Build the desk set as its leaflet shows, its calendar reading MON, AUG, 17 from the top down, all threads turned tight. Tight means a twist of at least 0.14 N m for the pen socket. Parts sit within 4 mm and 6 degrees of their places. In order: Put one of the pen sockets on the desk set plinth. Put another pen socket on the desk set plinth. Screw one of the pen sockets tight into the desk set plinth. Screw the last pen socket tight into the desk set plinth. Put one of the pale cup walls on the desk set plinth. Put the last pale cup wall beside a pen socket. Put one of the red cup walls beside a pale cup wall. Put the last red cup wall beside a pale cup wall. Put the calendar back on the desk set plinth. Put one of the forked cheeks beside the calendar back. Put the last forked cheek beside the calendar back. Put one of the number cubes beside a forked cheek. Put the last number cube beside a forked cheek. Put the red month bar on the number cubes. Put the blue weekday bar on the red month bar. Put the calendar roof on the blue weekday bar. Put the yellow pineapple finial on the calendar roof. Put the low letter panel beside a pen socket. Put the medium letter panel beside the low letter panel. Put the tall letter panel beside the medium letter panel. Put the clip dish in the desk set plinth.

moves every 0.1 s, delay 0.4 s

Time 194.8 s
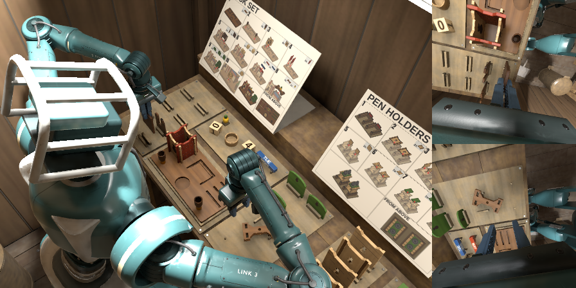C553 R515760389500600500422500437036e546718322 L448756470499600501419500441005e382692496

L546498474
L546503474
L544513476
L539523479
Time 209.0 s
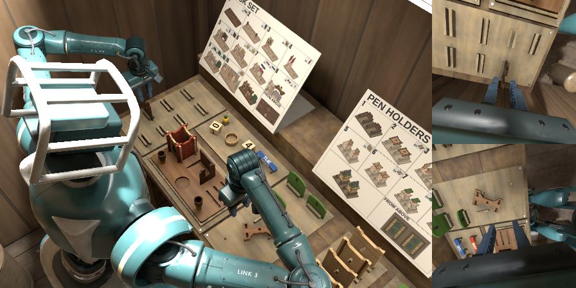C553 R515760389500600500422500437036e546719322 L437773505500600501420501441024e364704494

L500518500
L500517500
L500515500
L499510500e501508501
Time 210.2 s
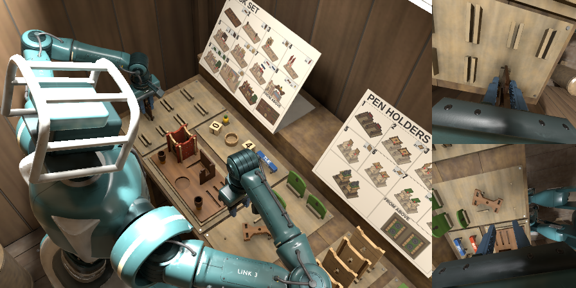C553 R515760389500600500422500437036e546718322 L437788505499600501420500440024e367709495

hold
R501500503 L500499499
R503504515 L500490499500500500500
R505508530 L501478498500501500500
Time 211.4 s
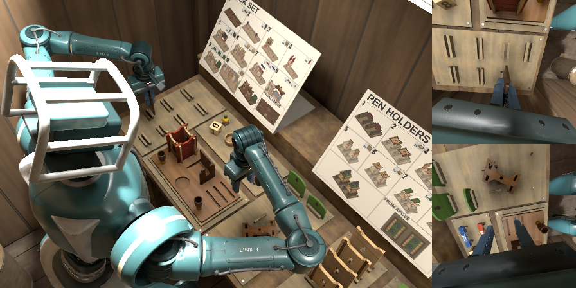C553 R519768418500600500422500437045e546724349 L445768494500600501407500463006e371702496

R508518553 L533485459499534500500
R508519551 L533487458499535500500
R507518545 L534489458499534500500
R505517537 L534494459500532499500e547491491
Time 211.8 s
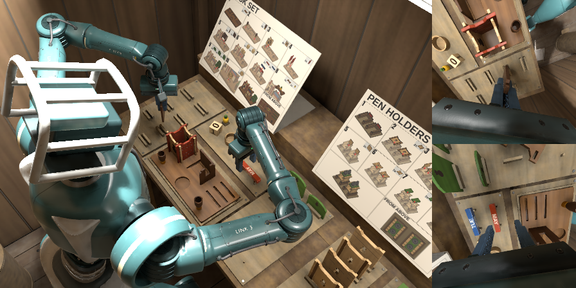C553 R523776441500600500423500437045e541725368 L459758477499600501401499512006e388695498

R504515528 L530507463500529499500e544498490
R503513519 L524521470500525500500e539507491
R502508510 L514537483499518500500e525517497
L504547495499512499500
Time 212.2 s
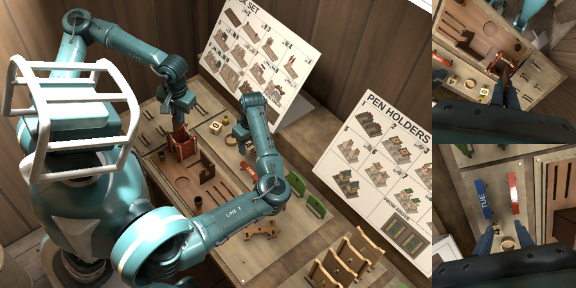C553 R525784460500600499423499437045e530727385 L473754459499600501419499559006e409690495

L499546500
L499538500500501500500
R501500500 L500529500
L500522500
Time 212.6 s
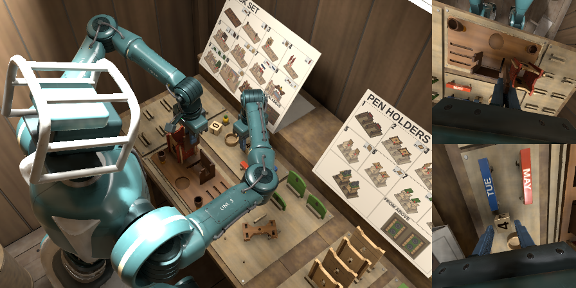C553 R526787465500600500423500437045e526728390 L480765451499600501438499579006e420694493

L500512501
hold
hold
hold
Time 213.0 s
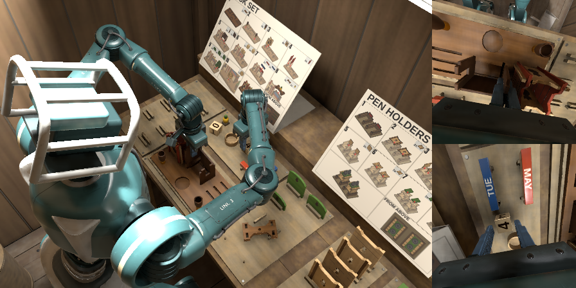C553 R526787465500600500422500437045e526728390 L480782451499600500440499580006e423704494

R499509500 L501501497500501499500
R499517501 L503503495
R500514500500500501500 L503506496
R500505500 L501508499
L500509499
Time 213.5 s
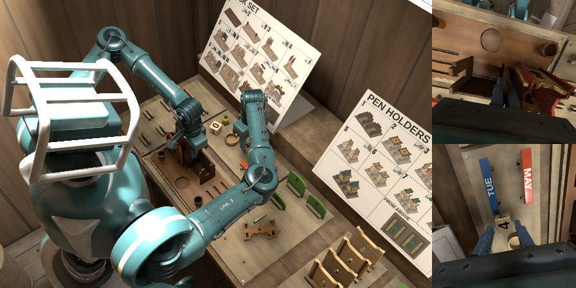C553 R526787465500600500423500437045e526729390 L480783451499600500440499580006e424705494

L500512500
L500509501
hold
hold
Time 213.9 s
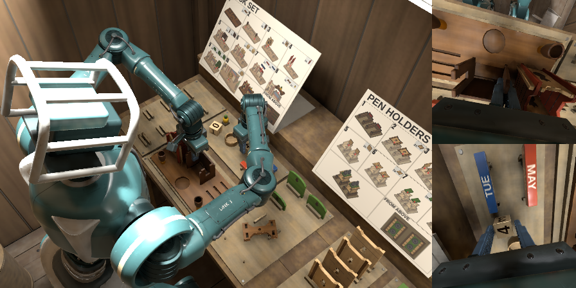C553 R526792465500600500423500437045e525731390 L481784450500600501441499581006e425705493

hold
R500500501500500500460 L500504500500500500516
R500500501500500500460
R500500500500500500460
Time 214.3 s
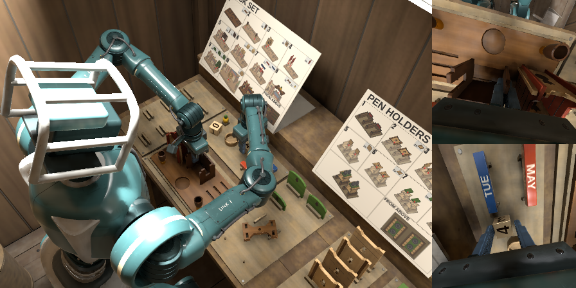C553 R526792465499600501423500437045e525731390 L481786450500600500441500581005e425707493

R500500500500500500465
hold
R500500500
L500493501
L500481500
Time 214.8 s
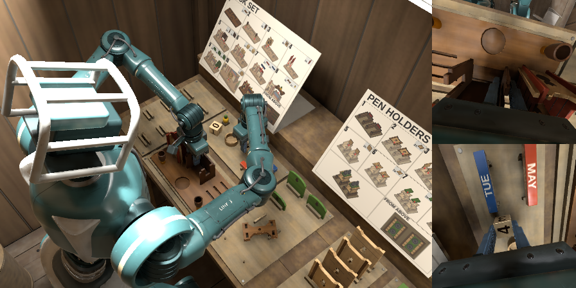C553 R526792465499600501423500437033e525731390 L481787450500600500441500581021e425707493

L500472500e495481500
L500467500
L499466501500493500500
L498465503500480500500
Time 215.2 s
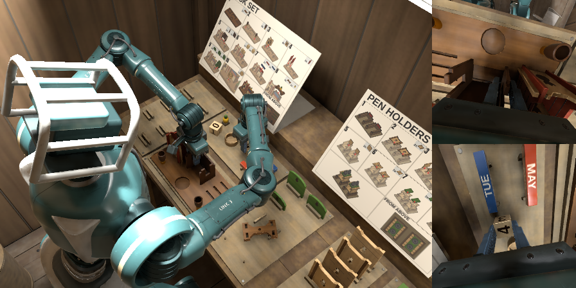C553 R526792465499600500423500437033e525731390 L481785450500600500441500581021e424705493

L495467506500467501500
L492472508499458501500
L489478511499453500500e480485503
L487483513500452500500e479487503
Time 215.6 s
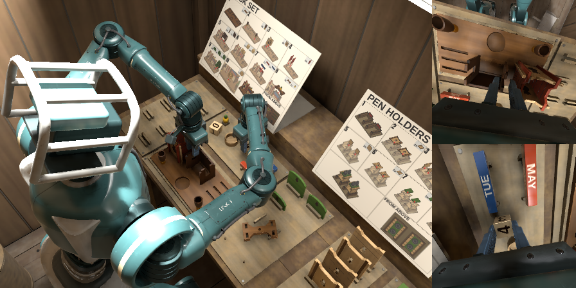C553 R526792465499600500423500437033e525731390 L480771450501600500435500576021e421697493

L486487514500452500500e479489502
L485491515500452500500e478491502
L485493515499452500500e477493502
L485494515499452500500e477495502
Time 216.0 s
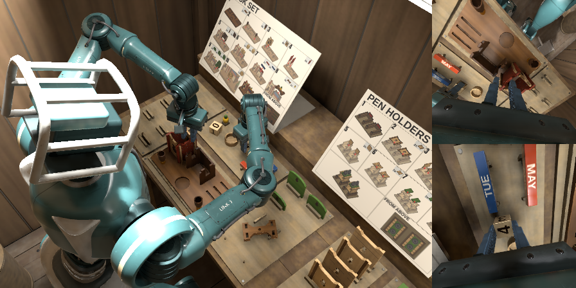C553 R526792465499600501423500437033e525731390 L477760453500600500405500531021e416692494

R499493500 L486496515500452501500e480495501
R498481499 L485498515500452501500
R491470495 L485499515500452500500
R481463489e513483490 L484499516500452500500
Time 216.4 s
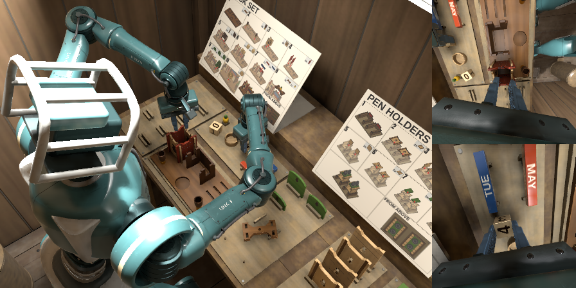C553 R526792465499600501423500437033e525731390 L470756460501600499412501453021e403688495

R471462484 L484500516500452501500
R466466480499501500500 L484501516500452501500e480498499
R462471478 L484502517501452500500e479498498
R459475477500501501500 L483503518501452500500e478503499
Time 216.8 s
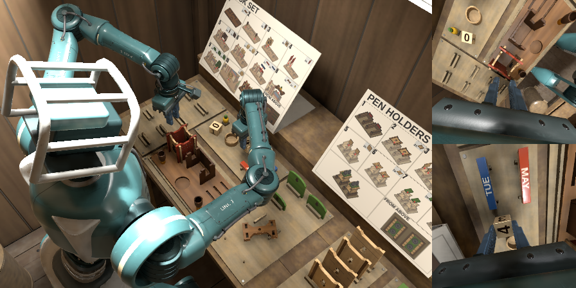C553 R523783464500600501422500437033e528726387 L464755467501600499464500407021e394687496

R457478476500501501500 L481505519500452501500e477506499
R456481476499501500500 L479506521500453501500e475507498
R456486475499501500500 L480506520500463501500e476508498
R454490475e499487503 L482506517500479500500
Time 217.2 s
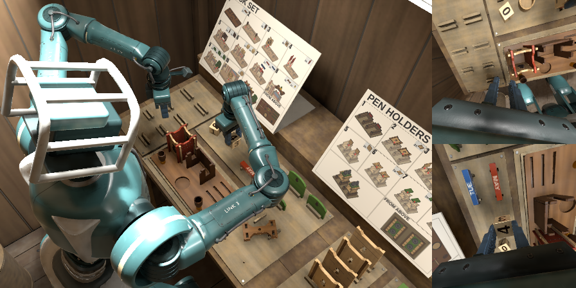C553 R510770456500600501422501437033e532722384 L458755473501600500526500403021e387687495

R454497475499501501500e495487508 L488505512501491500500
R455507476499502501500 L494503505
R465522481
R480538488
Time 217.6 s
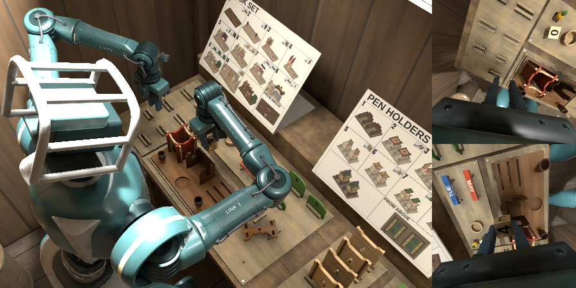C553 R489761444500600501421501439033e532718384 L448758482500600500582500442021e374691495

R491544495
R497539499500500500500
R500531500
R500524500
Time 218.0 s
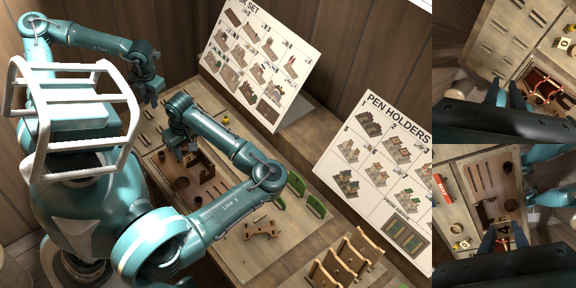C553 R473767436500600501420500440033e530722387 L446759485500600501584500446021e372692494

R501516500
hold
hold
hold
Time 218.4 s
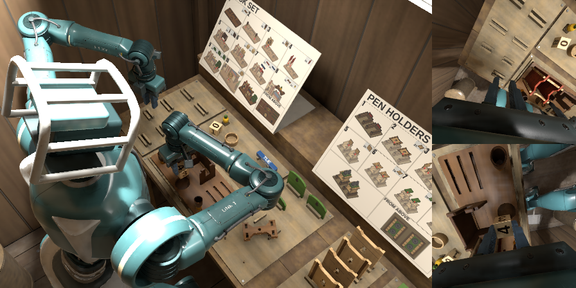C553 R472783435500600500420500440033e529730386 L446759485500600501584500446021e372692494

hold
R504502504499501500500
R507504508499501499500
R508504509 L500500501
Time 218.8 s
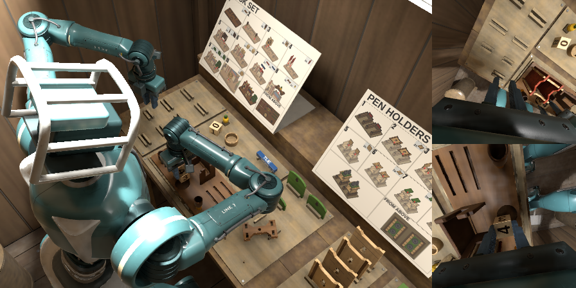C553 R472786435500600500420500440033e529731385 L446759485500600501584500446021e372692494

R507503508
R507501508 L500500500
R506501507
R507501508
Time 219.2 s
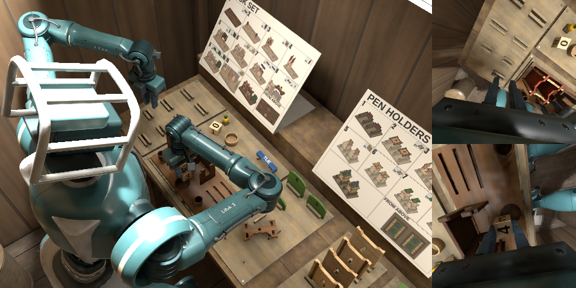C553 R474787437500600499419500441033e528731386 L446759485500600501584500446021e372692494

R509501507
R507501505
R503502502
hold
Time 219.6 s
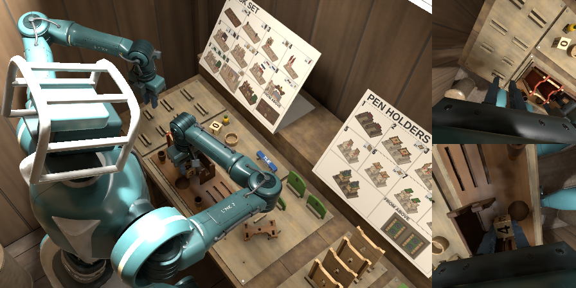C553 R477787441500600499419500441033e528731386 L446759485500600501584500446021e372692494

hold
hold
hold
R500501500500500500510
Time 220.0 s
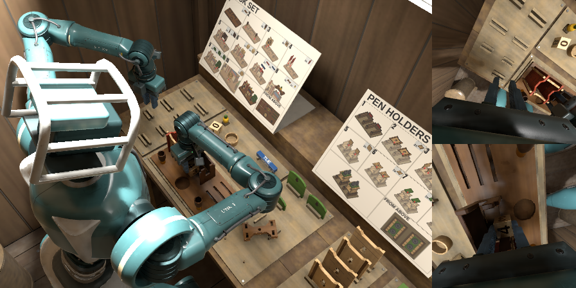C553 R479788442500600500419500441033e528731386 L446759485500600501584500446021e372692494

R500501500500500500506
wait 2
R500493500
R500482500e503488500
R495478496501501501500
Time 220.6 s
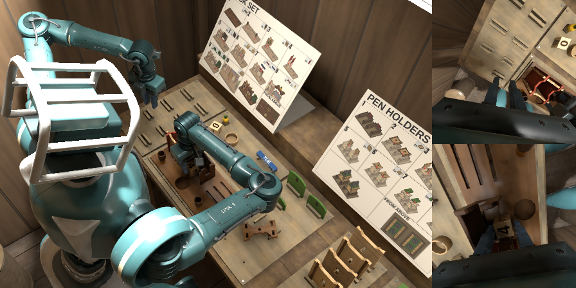C553 R479788442500600500419500441039e528731386 L446759485500600501584500446021e372692494

R486485489
R478495483500500500500
R472502480
R475511482
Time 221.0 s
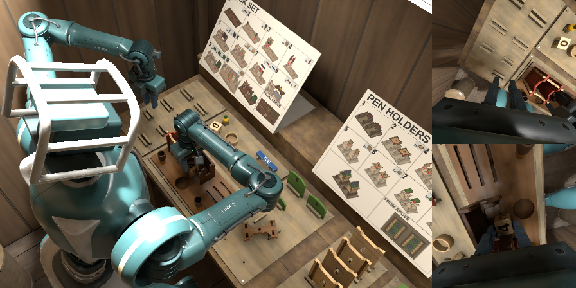C553 R479785442500600500419500441039e529729386 L446759485500600501584500446021e372692494

R484520489
R496523497
R506518505
R512510509
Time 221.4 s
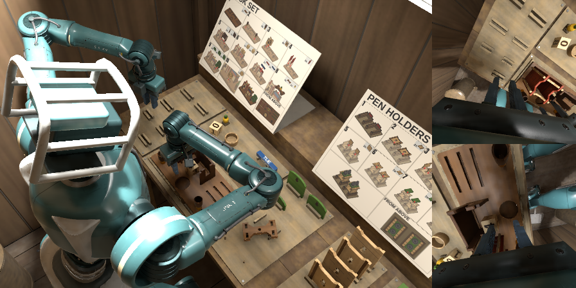C553 R470781435500600501419500441039e528728387 L446759485500600501584500446021e372692494

R514504511
R513501511
R511500509
R507500506
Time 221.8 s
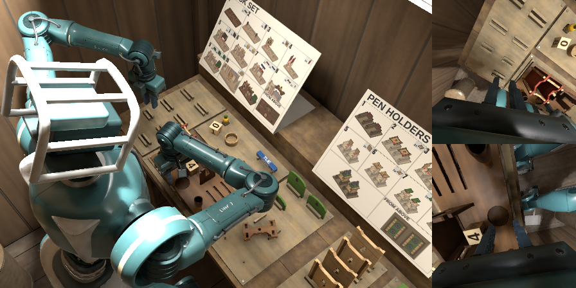C553 R468790434500600500419500441039e527733387 L446759485500600501584500446021e372692494

R503499503
hold
hold
hold
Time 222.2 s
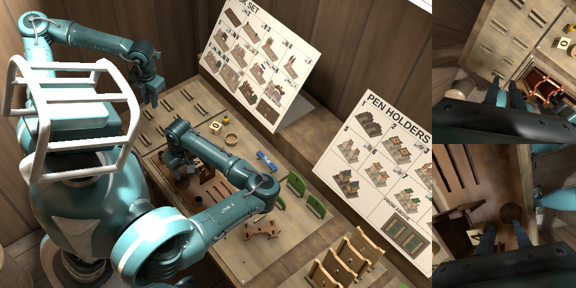C553 R473791438500600500419500441039e528733386 L446759485500600501584500446021e372692494

R496490496 L516506501499500500523
R492478492 L532512501
R495467494e503481503 L544518502
R500461496500499500500 L550521502
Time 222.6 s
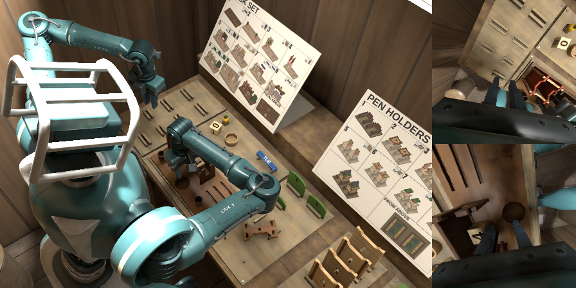C553 R474790439500600500419500441039e528732386 L446759485500600501584500446021e372692494

R507462491500495500500 L552523502
R516467482500489500500 L553523501
R526476472499478500500 L553524501
R532484464499466500500 L552525502
